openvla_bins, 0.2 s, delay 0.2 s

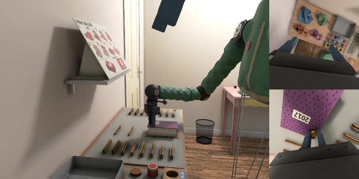R 107 214 1347, 1 98 21, 47 18 -86, 21. L 37 -90 273, -35 91 21, 5 -20 98, 110. Base. Camera 573, -1 -98 -21

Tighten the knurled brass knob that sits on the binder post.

128 128 128 128 128 128 76 128 128 128 128 128 128 255 128 128 128
